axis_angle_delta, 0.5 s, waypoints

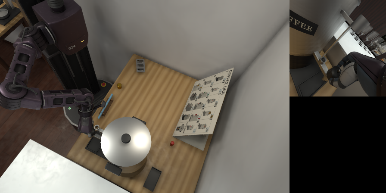R 489 -209 187, 0 0 -100, 70 -72 0, 20, tips 13 17 105, 13 60 105, 5 38 53, -9 36 47, -18 35 43. Base. Camera 861 -264 1152, -31 35 -88, 68 73 5

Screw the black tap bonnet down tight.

position: 0.0 -0.2 0.1; rotation: -0.05 0.16 -0.99 1.4; gripper: 0.5; thumb: 0.1 0.9 -0.2; index: 0.1 -0.8 -0.2; middle: 0.0 0.0 0.0; ring: 0.0 -0.1 0.1; little: 0.0 0.0 0.0
base: 0.0 0.0 0.0
